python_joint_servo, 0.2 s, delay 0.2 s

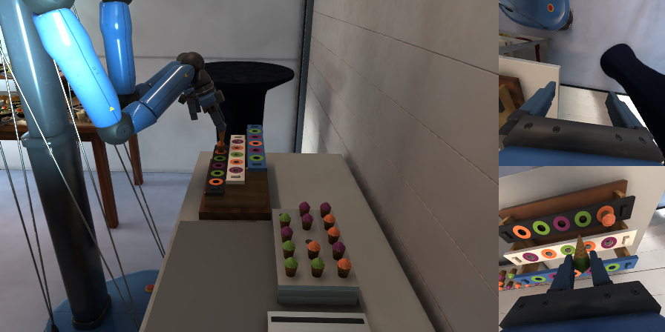R joints -49 11 111 -18 -106 41, 429 81 220, 40 0 -92, -1 100 0, 31. L joints 53 -9 124 7 -109 -50, 282 443 147, 15 1 -99, 0 100 1, 94. Torso joints 831. Base. Camera 540 -1088 638, -1 90 -44, 100 2 1
right.servo_j([-0.848, 0.196, 1.940, -0.313, -1.846, 0.711])
right.gripper.move(0.031)
left.servo_j([0.925, -0.163, 2.159, 0.120, -1.900, -0.881])
left.gripper.move(0.094)
torso.move(0.831)
base.move(0.000, 0.000, 0.000)

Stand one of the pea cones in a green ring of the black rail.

right.servo_j([-0.888, 0.164, 1.843, -0.310, -1.732, 0.786])
right.gripper.move(0.030)
left.servo_j([0.926, -0.163, 2.158, 0.121, -1.900, -0.882])
